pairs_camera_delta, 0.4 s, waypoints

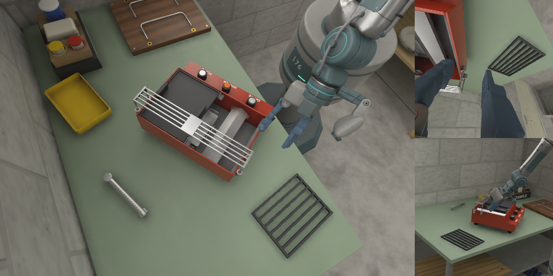R 203 9 607, -32 76 56, 79 54 -28, 58. Base. Camera 714, 7 -39 -92

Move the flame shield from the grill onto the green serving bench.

position x=-78 y=-68 z=+10 rotation rx=-1.6 ry=-4.9 rz=-3.7 | base forward=+0 left=+0 turn_left=+0.0
